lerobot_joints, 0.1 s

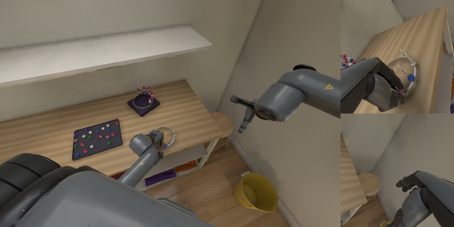R joints 70 70 -65 118 -125 81 -98, 520 -144 1073, 0 0 -100, 96 -28 0, 96, tips 17 -13 122, 29 106 123, 6 107 125, -18 107 121. L joints -28 13 -23 119 -11 -54 22, 399 207 818, 1 0 -100, -100 1 -1, 9, tips 16 -33 124, 24 -58 126, 6 -58 125, -13 -41 61. Torso joints 752. Camera 121 27 1500, 58 23 -78, 36 -93 0
{"right_j1.pos": 69.6, "right_j2.pos": 70.5, "right_j3.pos": -65.1, "right_j4.pos": 118.4, "right_j5.pos": -125.3, "right_j6.pos": 81.2, "right_j7.pos": -97.7, "right_grip.pos": 100, "right_thumb_x.pos": 16.9, "right_thumb_y.pos": -12.7, "right_thumb_z.pos": 121.9, "right_index_x.pos": 29.1, "right_index_y.pos": 106.0, "right_index_z.pos": 123.5, "right_middle_x.pos": 5.6, "right_middle_y.pos": 107.0, "right_middle_z.pos": 124.6, "right_ring_x.pos": -18.0, "right_ring_y.pos": 106.8, "right_ring_z.pos": 121.1, "left_j1.pos": -27.9, "left_j2.pos": 13.2, "left_j3.pos": -22.6, "left_j4.pos": 119.4, "left_j5.pos": -10.8, "left_j6.pos": -53.7, "left_j7.pos": 22.0, "left_grip.pos": 9, "left_thumb_x.pos": 16.5, "left_thumb_y.pos": -32.9, "left_thumb_z.pos": 124.1, "left_index_x.pos": 24.5, "left_index_y.pos": -58.4, "left_index_z.pos": 125.6, "left_middle_x.pos": 5.6, "left_middle_y.pos": -58.0, "left_middle_z.pos": 124.7, "left_ring_x.pos": -13.3, "left_ring_y.pos": -41.4, "left_ring_z.pos": 60.6, "t1.pos": 751.5}

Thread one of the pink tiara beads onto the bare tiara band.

{"right_j1.pos": 69.6, "right_j2.pos": 70.5, "right_j3.pos": -65.1, "right_j4.pos": 118.5, "right_j5.pos": -125.3, "right_j6.pos": 81.2, "right_j7.pos": -97.6, "right_grip.pos": 100, "right_thumb_x.pos": 16.8, "right_thumb_y.pos": -12.7, "right_thumb_z.pos": 121.9, "right_index_x.pos": 29.1, "right_index_y.pos": 105.9, "right_index_z.pos": 123.5, "right_middle_x.pos": 5.6, "right_middle_y.pos": 107.0, "right_middle_z.pos": 124.6, "right_ring_x.pos": -18.0, "right_ring_y.pos": 106.8, "right_ring_z.pos": 121.1, "left_j1.pos": -27.9, "left_j2.pos": 13.2, "left_j3.pos": -22.6, "left_j4.pos": 119.5, "left_j5.pos": -10.7, "left_j6.pos": -53.8, "left_j7.pos": 22.0, "left_grip.pos": 7, "left_thumb_x.pos": 16.5, "left_thumb_y.pos": -32.9, "left_thumb_z.pos": 124.1, "left_index_x.pos": 24.5, "left_index_y.pos": -58.5, "left_index_z.pos": 125.6, "left_middle_x.pos": 5.6, "left_middle_y.pos": -58.0, "left_middle_z.pos": 124.7, "left_ring_x.pos": -13.2, "left_ring_y.pos": -41.4, "left_ring_z.pos": 60.5, "t1.pos": 751.5}
